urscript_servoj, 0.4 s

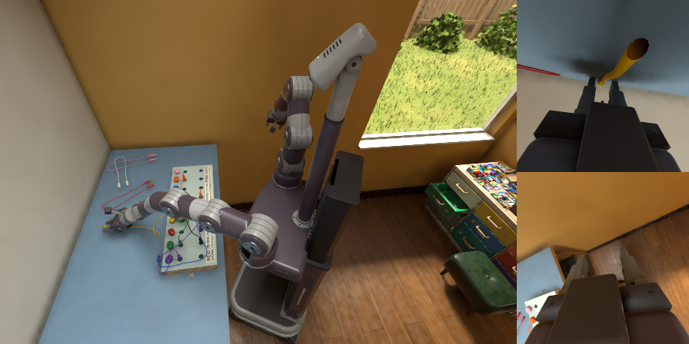R joints 62 -13 31 122 2 7 12, 234 -517 259, 26 -48 -84, -95 -28 -13, 60. L joints -3 89 -5 51 67 -20 128, 765 226 18, 77 29 -58, -35 94 0, 28. Torso joints 671. Base. Camera -55 606 1043, 22 -68 -70, -94 -35 5
servoj([1.0861, -0.2262, 0.5345, 2.1234, 0.0278, 0.1291, 0.2136]) # right
rq_move(91) # right
servoj([-0.0480, 1.5597, -0.0895, 0.8973, 1.1700, -0.3570, 2.2412]) # left
rq_move(180) # left
set_torso([0.671])
set_base([0.000, 0.000, 0.0000])

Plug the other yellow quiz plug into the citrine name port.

servoj([1.0837, -0.2245, 0.5337, 2.1224, 0.0164, 0.1294, 0.2268]) # right
servoj([-0.0494, 1.5690, -0.0962, 0.8928, 1.1971, -0.3533, 2.2131]) # left
rq_move(255) # left
set_base([0.000, 0.000, 0.0004])
